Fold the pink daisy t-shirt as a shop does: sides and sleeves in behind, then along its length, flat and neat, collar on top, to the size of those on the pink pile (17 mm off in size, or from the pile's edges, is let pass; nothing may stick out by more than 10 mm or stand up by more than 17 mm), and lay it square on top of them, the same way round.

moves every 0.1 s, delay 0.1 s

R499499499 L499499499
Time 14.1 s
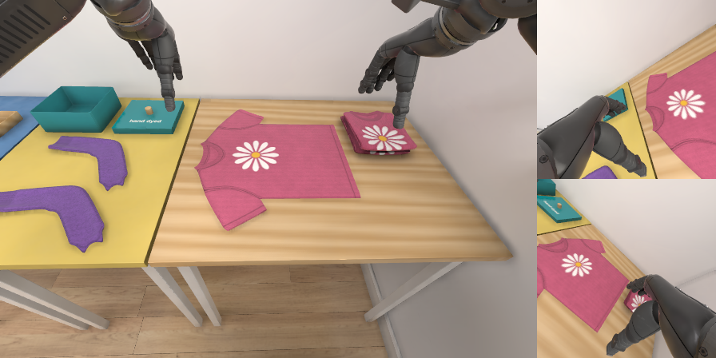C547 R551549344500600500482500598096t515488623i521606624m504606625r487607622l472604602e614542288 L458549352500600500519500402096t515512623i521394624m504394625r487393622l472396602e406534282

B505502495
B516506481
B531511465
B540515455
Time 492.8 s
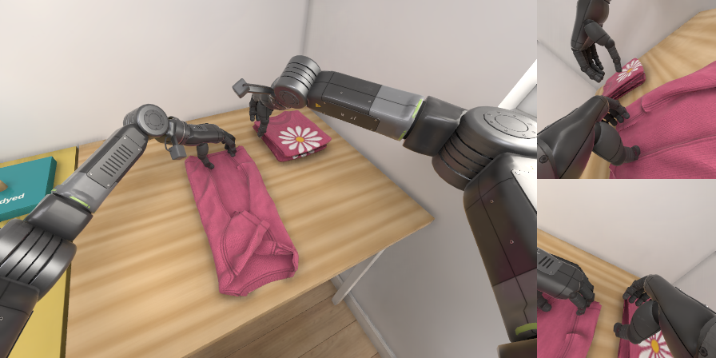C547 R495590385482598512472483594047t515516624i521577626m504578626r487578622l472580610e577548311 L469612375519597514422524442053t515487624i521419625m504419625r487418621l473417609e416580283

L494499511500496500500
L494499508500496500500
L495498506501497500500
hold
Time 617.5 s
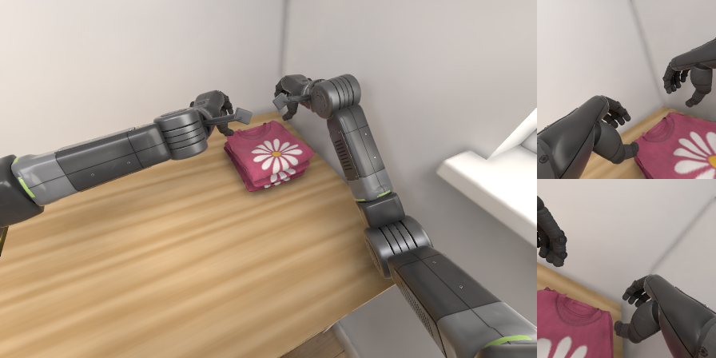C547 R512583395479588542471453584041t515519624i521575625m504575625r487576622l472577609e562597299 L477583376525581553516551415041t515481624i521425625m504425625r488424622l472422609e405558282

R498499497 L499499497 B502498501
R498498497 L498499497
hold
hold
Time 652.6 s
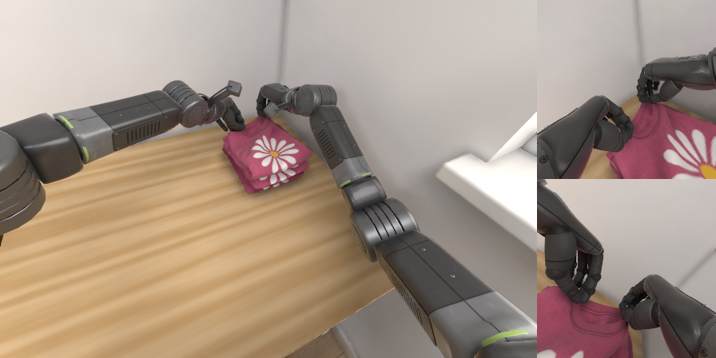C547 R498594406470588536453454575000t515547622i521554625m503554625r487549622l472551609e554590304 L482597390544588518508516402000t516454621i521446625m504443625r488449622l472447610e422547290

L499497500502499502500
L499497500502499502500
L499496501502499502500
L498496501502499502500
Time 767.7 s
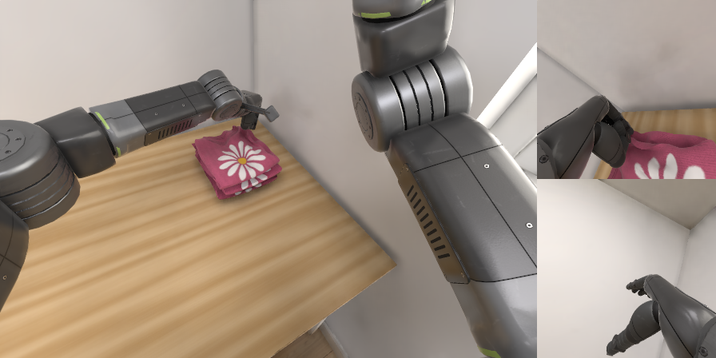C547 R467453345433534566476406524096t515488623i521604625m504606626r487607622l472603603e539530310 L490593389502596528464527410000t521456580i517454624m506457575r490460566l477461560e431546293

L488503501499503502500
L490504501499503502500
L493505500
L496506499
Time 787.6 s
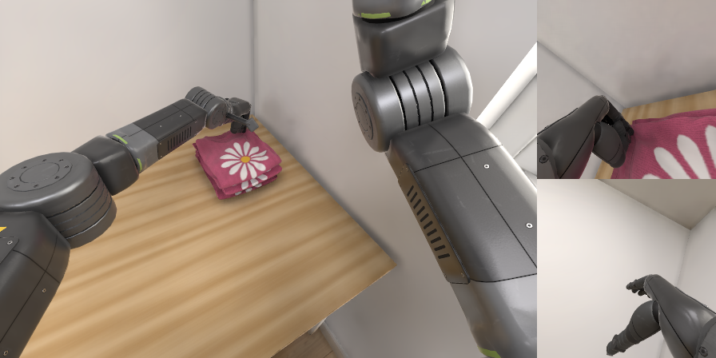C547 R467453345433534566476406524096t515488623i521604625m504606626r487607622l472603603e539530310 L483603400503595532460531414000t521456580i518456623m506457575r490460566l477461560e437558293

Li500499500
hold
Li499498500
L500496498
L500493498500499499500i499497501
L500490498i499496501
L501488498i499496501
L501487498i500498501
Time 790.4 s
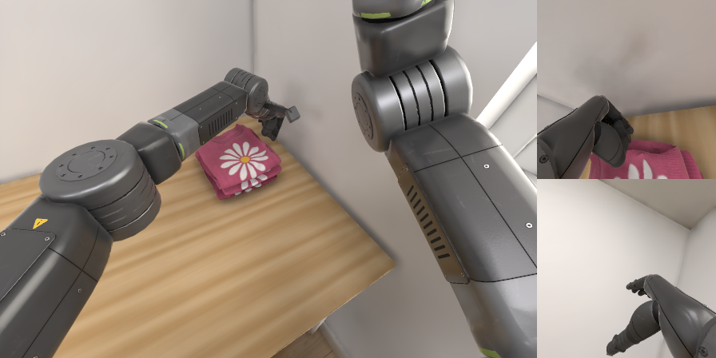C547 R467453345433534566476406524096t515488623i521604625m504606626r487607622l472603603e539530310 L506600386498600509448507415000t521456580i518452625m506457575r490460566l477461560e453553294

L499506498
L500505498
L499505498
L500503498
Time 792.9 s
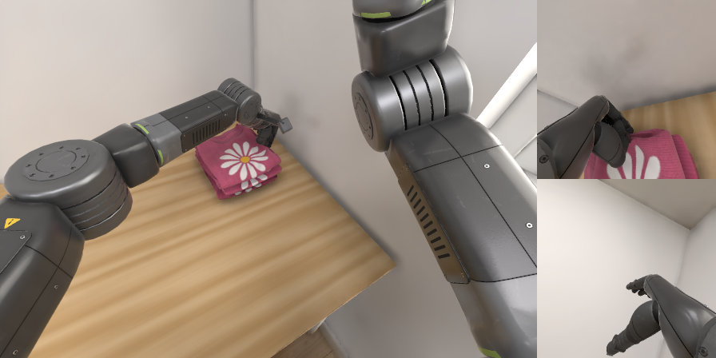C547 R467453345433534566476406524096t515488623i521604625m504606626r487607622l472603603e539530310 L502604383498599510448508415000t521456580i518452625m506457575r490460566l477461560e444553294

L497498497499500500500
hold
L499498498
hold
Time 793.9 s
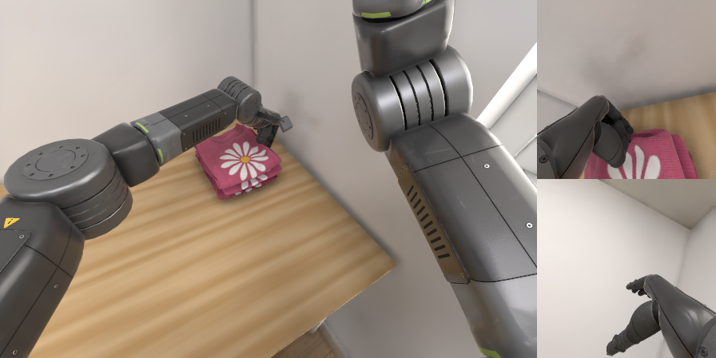C547 R467453345433534566476406524096t515488623i521604625m504606626r487607622l472603603e539530310 L503603382498600509447507415000t521456580i517452625m506457575r490460566l477461560e444553294

L508498498
L508499496
L508499494
L508499493
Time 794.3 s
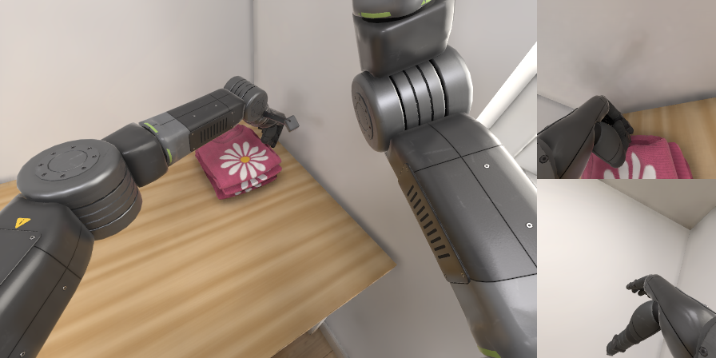C547 R467453345433534566476406524096t515488623i521604625m504606626r487607622l472603603e539530310 L506603382498600509448507415000t521456580i518452625m506457575r490460566l477461560e447553294

L508499491
L506499491
L505499491
L503499492
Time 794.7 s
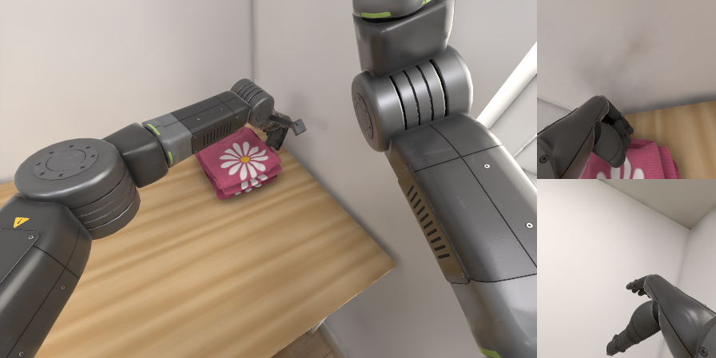C547 R467453345433534566476406524096t515488623i521604625m504606626r487607622l472603603e539530310 L509604379498600509448507415000t521456580i518452625m506457575r490460566l477461560e447553294

L503499492
L503499492
L503499493
L502500494
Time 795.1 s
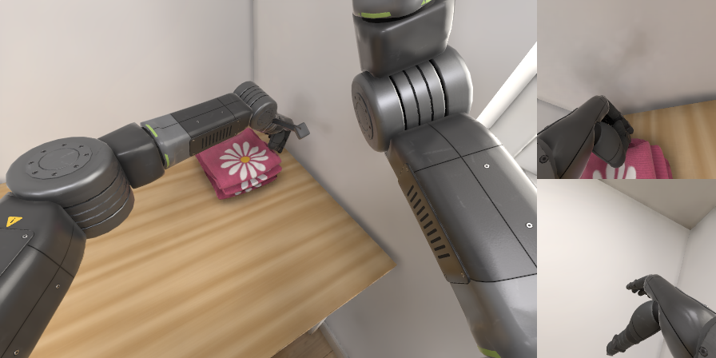C547 R467453345433534566476406524096t515488623i521604625m504606626r487607622l472603603e539530310 L510604377498600509448507415000t521456580i518452625m506457575r490460566l477461560e445552294

hold
hold
hold
L498499499
L497499499
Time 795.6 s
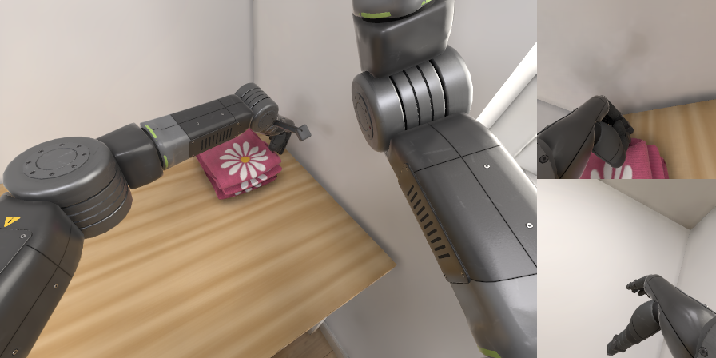C547 R467453345433534566476406524096t515488623i521604625m504606626r487607622l472603603e539530310 L511604376498600509448507415000t521456580i518452625m506457575r490460566l477461560e444552294

L496499499
L496499499
L495499499
L495499498
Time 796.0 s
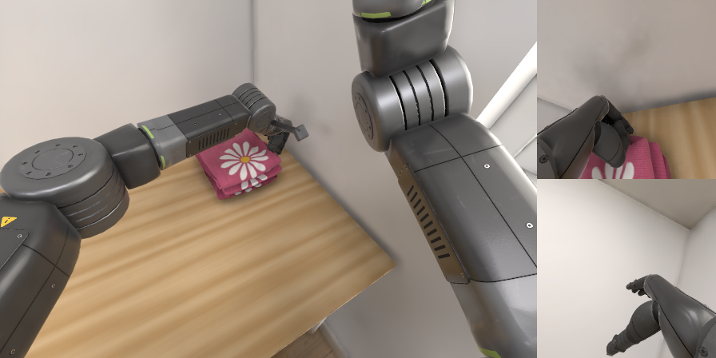C547 R467453345433534566476406524096t515488623i521604625m504606626r487607622l472603603e539530310 L509604376498600509448507415000t521456580i518452625m506457575r490460566l477461560e443552294

L495498498e496496500
L495498498e497496500
L495498498
L496499497
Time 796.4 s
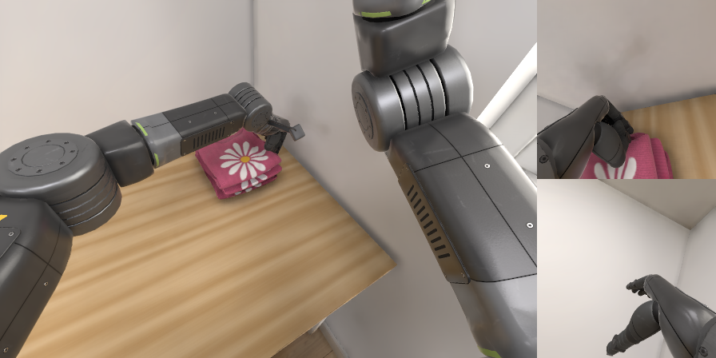C547 R467453345433534566476406524096t515488623i521604625m504606626r487607622l472603603e539530310 L507604376498600509448507415000t521456580i518452625m506457575r490460566l477461560e441551294

L496499497
L496498497
hold
L497497498
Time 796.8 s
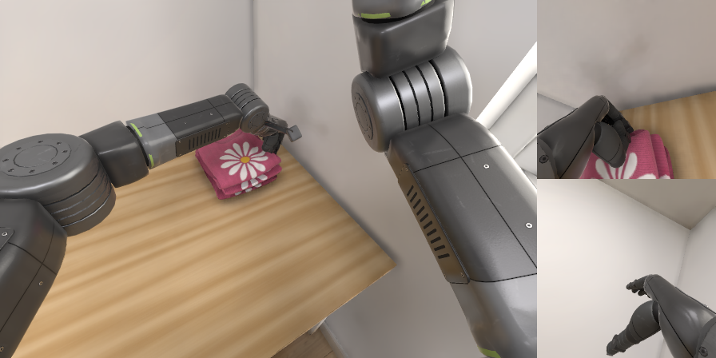C547 R467453345433534566476406524096t515488623i521604625m504606626r487607622l472603603e539530310 L506604375498600509448507415000t521456580i517452625m506457575r490460566l477461560e439551294

L498498498
hold
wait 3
L502498499
L503498500
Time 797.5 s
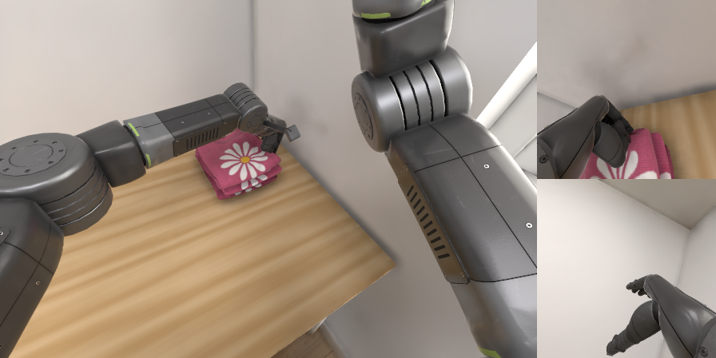C547 R467453345433534566476406524096t515488623i521604625m504606626r487607622l472603603e539530310 L505604375498600509448507415000t521456580i517452625m506457575r490460566l477461560e439551294

L505497501501499501500
L504496502
L504494502
L502492502
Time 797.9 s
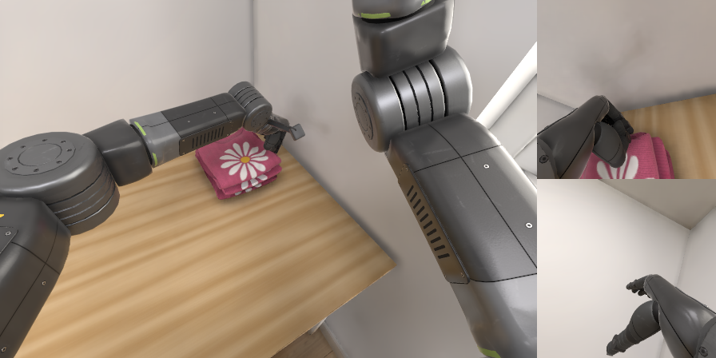C547 R467453345433534566476406524096t515488623i521604625m504606626r487607622l472603603e539530310 L507603376497599510448507415000t521456580i517452625m506457575r490460566l477461560e441551294

L501488503
L499485504
L498483505
L496483506
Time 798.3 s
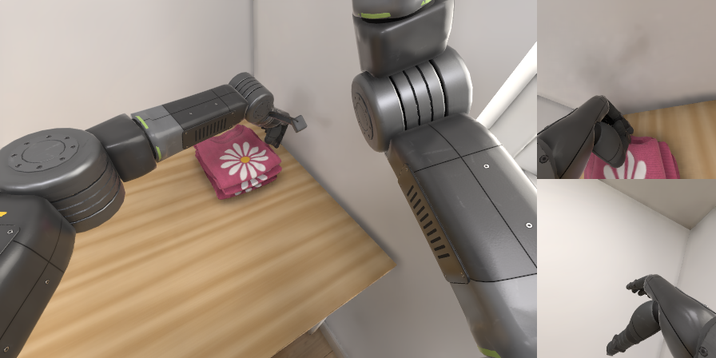C547 R467453345433534566476406524096t515488623i521604625m504606626r487607622l472603603e539530310 L507599378497599510448507415000t521456580i518452625m506457575r490460566l477461560e443549294

L494484508500499499500
L492485509501498499500
L490486510501496498500
L489487510502495497500
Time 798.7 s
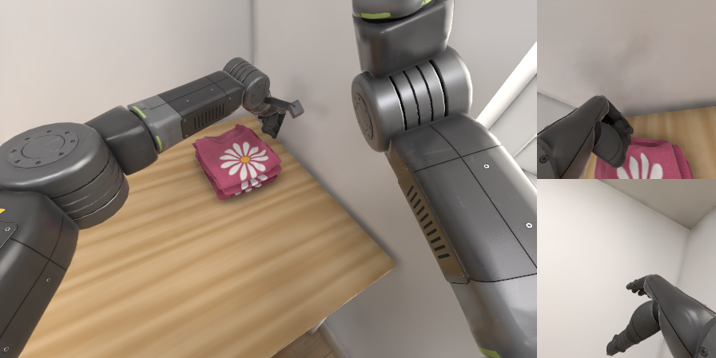C547 R467453345433534566476406524096t515488623i521604625m504606626r487607622l472603603e539530310 L505593381498599510450508414000t521456580i518452625m506457575r490460566l477461560e445548294

L487488511502494496500
L486489511503493496500
L485490511503492496500
L486492510503492496500
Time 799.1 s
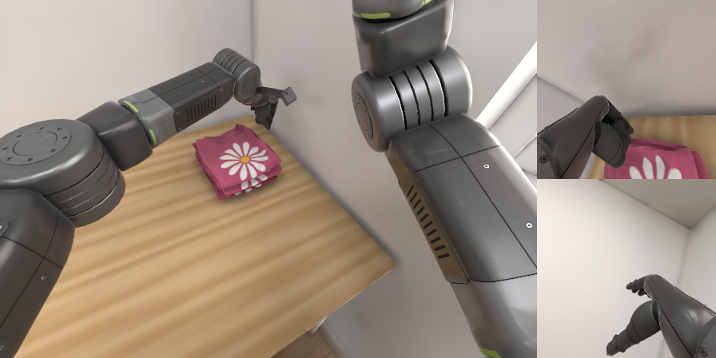C547 R467453345433534566476406524096t515488623i521604625m504606626r487607622l472603603e539530310 L500589386502599513458513410000t521456580i518452625m506457575r490460566l477461560e444546294

L487493509503493496500
L489494507502494497500
L493496504501496498500
hold
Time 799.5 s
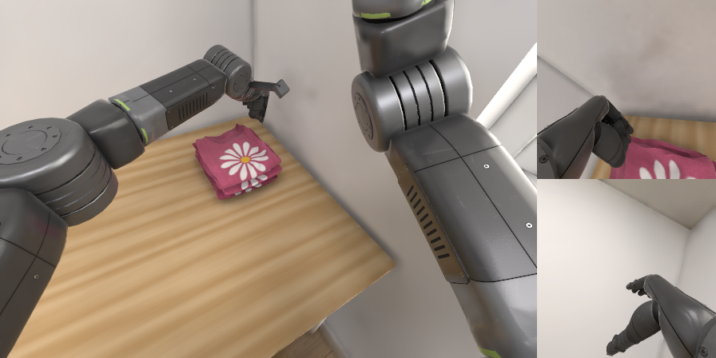C547 R467453345433534566476406524096t515488623i521604625m504606626r487607622l472603603e539530310 L496587390505599516466517408000t521456580i518452625m506457575r490460566l477461560e442546294

hold
hold
L495499495502501500500
L490499492503502499500e477497498
L485499488504503499500
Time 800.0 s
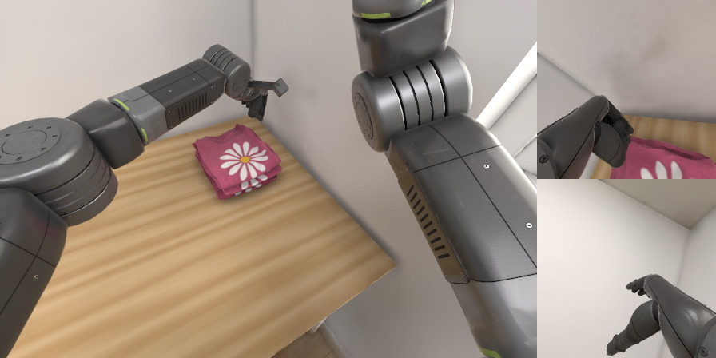C547 R467453345433534566476406524096t515488623i521604625m504606626r487607622l472603603e539530310 L495587390505598517467518407000t521456580i518452625m506457575r490460566l477461560e441546294

L485499487504503498500
L484499485504504498500
L483499485505504498500
L481499484506505498500
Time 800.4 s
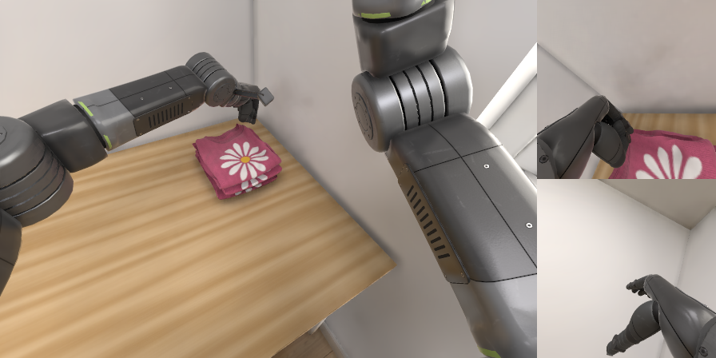C547 R467453345433534566476406524096t515488623i521604625m504606626r487607622l472603603e539530310 L490587386508597522464524410000t521456580i518452625m506457575r490460566l477461560e428545292

L480500483506505497500
L478501482506506497500
L478501481506506496500
L477500481507506496500e464508482
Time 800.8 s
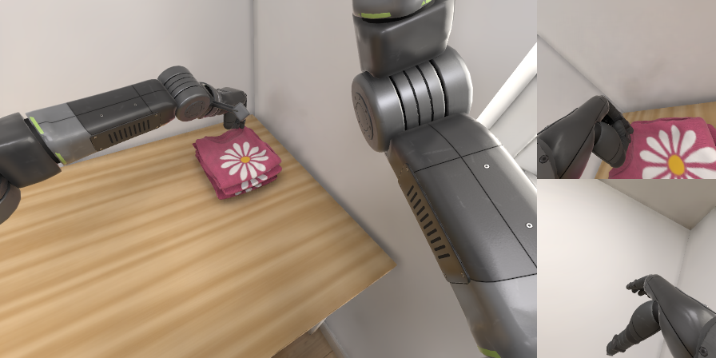C547 R467453345433534566476406524096t515488623i521604625m504606626r487607622l472603603e539530310 L482587380513595529459532415000t521456580i518452625m506457575r490460566l477461560e413547287

L477500480507507495500e464508479
L475502478508508495500e464510477
L474503477509509494500e464512474
L473505477509509493500e465510471
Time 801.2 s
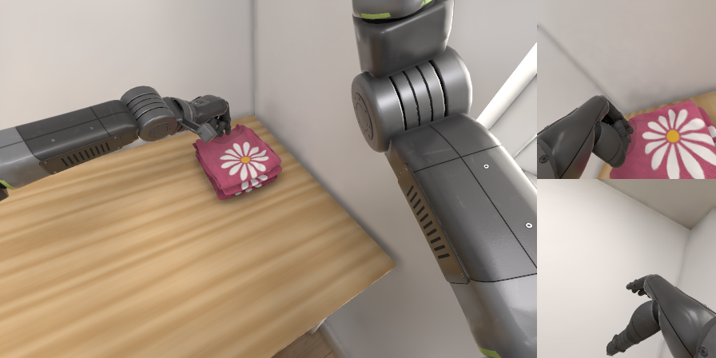C547 R467453345433534566476406524096t515488623i521604625m504606626r487607622l472603603e539530310 L474588373522590537454543422000t521456580i518452625m506457575r490460566l477461560e398551279

L473506477509510493500
L478506479508509494500e477496478
L483506484507507495500e483504482
L486506487506506495500e486527482
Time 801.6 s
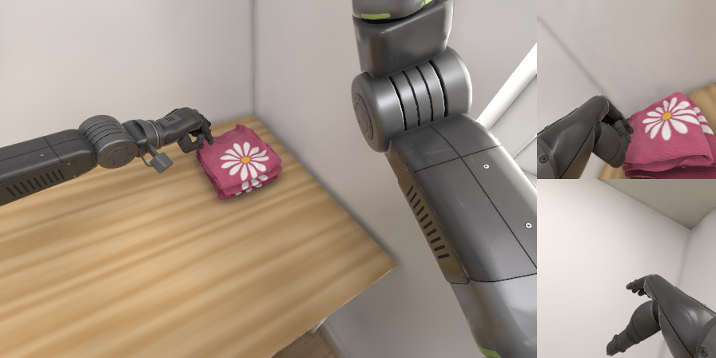C547 R467454345433534566476406524096t515488623i521604625m504606626r487607622l472603603e540530310 L464590365534583544449556434000t521456580i518452625m506457575r490460566l477461560e386553269

L486506488506506495500
L486507487506507495500
L488508488505507496500
L491509491505506497500
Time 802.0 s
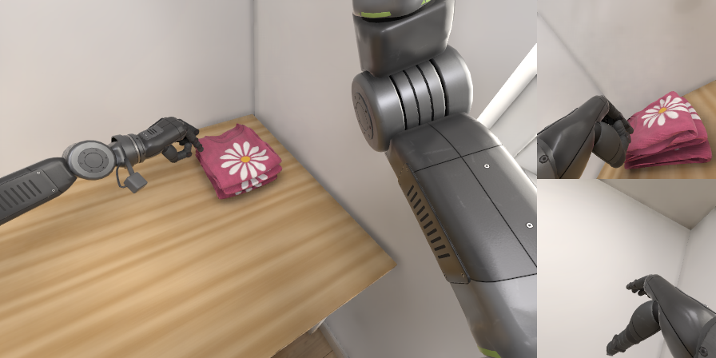C547 R467453345433534566476406524096t515488623i521604625m504606626r487607622l472603603e539530310 L459592361542577547449563442000t521456580i518452625m506457575r490460566l477461560e382567260

L496509494504504497500
L498510496503503497500
L498511497502503498500
L498511498
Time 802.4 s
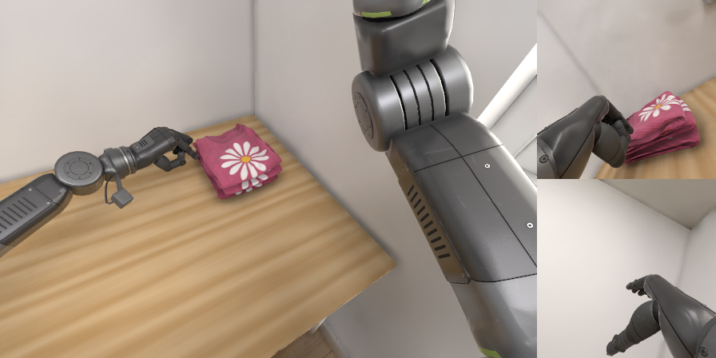C547 R467453345433534566476406524096t515488623i521604625m504606626r487607622l472603603e540530310 L456596358550572548448569450000t521456580i518452625m506457575r490460566l477461560e383581255

L499510498501502499500
L501509499
L501506499
hold
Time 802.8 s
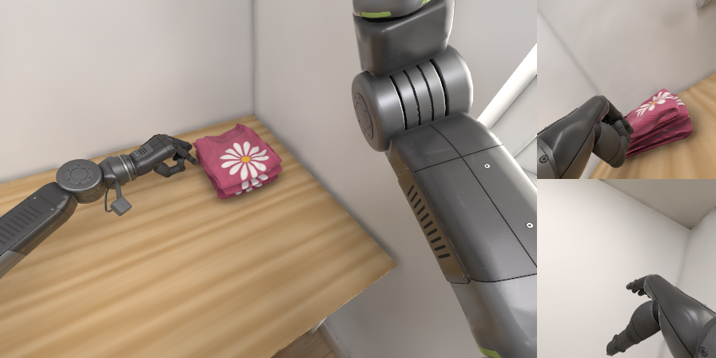C547 R467453345433534566476406524096t515488623i521604625m504606626r487607622l472603603e540530310 L455601358552571548448571452000t521456580i518452625m506457575r490460566l477461560e386587254

L501499499
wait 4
L502499500
hold
hold
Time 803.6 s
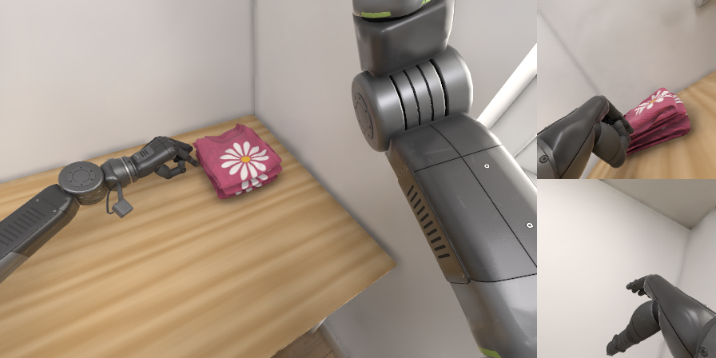C547 R467453345433534566476406524096t515488623i521604625m504606626r487607622l472603603e540530310 L455601358552571548448571452000t521456580i518452625m506457575r490460566l477461560e386588254

hold
L502499500
L503501500
L504503500
L504504499
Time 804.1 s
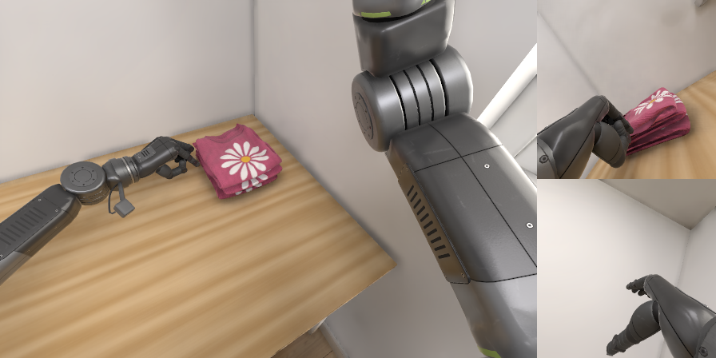C547 R467453345433534566476406524096t515488623i521604625m504606626r487607622l472603603e540530310 L456602358552571548448571452000t521456580i518452625m506457575r490460566l477461560e386588254

L504503500
L504503500
L504502501
L504502501
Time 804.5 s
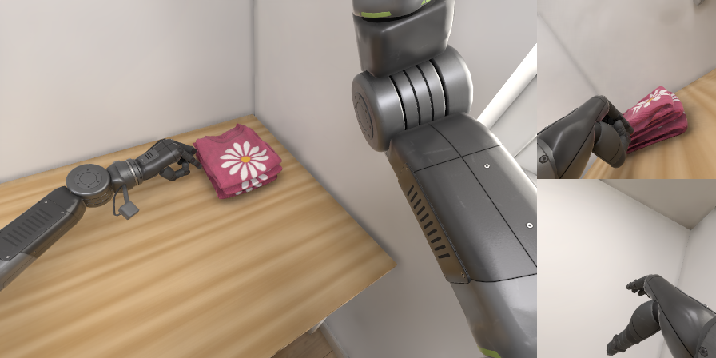C547 R467453345433534566476406524096t515488623i521604625m504606626r487607622l472603603e540530310 L457604358552571548448571452000t521456580i518452625m506457575r490460566l477461560e387589255

L504501501
L505501501501501500500
L505501501
L505500501
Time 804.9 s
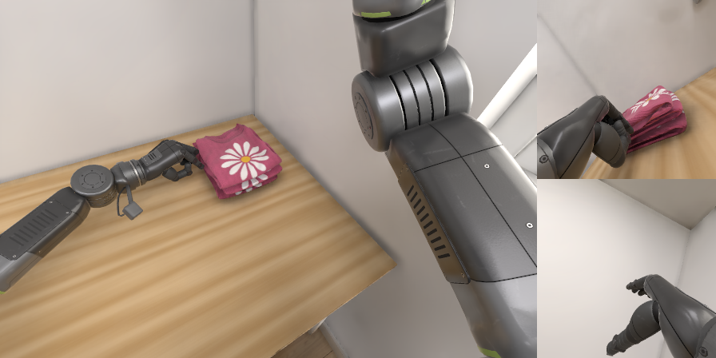C547 R467453345433534566476406524096t515488623i521604625m504606626r487607622l472603603e540530310 L458605359553570548448571453000t521456580i517452625m506457575r490460566l477461560e388590255

L504499501
L504498501
L504498501
L504499501
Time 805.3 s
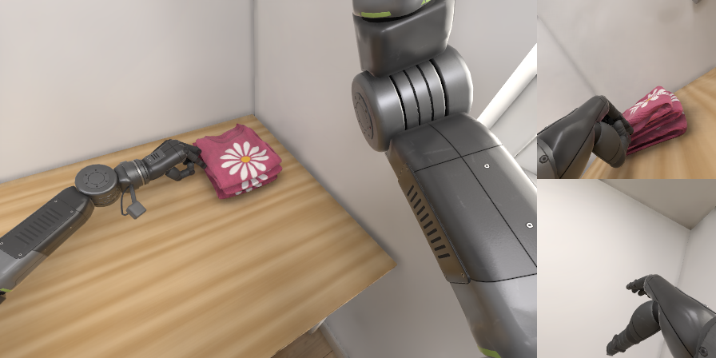C547 R467453345433534566476406524096t515488623i521604625m504606626r487607622l472603603e540530310 L459605360553570548448571453000t521456580i518452625m506457575r490460566l477461560e390591256

L503499501e500496503
L503498501e500496503
hold
L502499499
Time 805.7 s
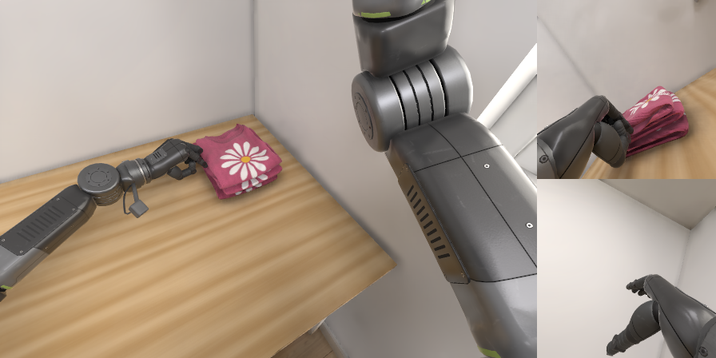C547 R467453345433534566476406524096t515488623i521604625m504606626r487607622l472603603e540530310 L460605361553570548448571453000t521456580i518452625m506457575r490460566l477461560e390590257

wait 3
L502499499
L503499500
L503499500499499500500
L503499501
L503498501
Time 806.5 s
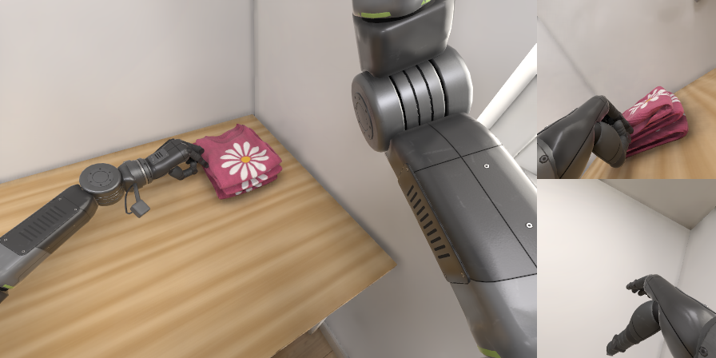C547 R467453345433534566476406524096t515488623i521604625m504606626r487607622l472603603e540530310 L461605361553570548448571453000t521456580i518452625m506457575r490460566l477461560e390590258

L504498501
L504498500
L503499500
hold
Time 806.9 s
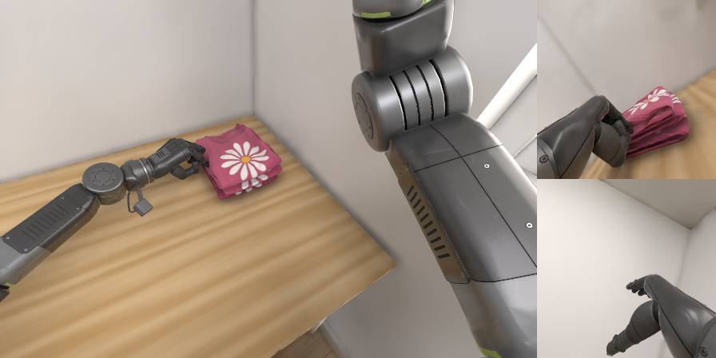C547 R467453345433534566476406524096t515488623i521604625m504606626r487607622l472603603e540530310 L462605361552571548448571452000t521456580i518452625m506457575r490460566l477461560e390589258

hold
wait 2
L502499500
L503499500i499500500
L503499500
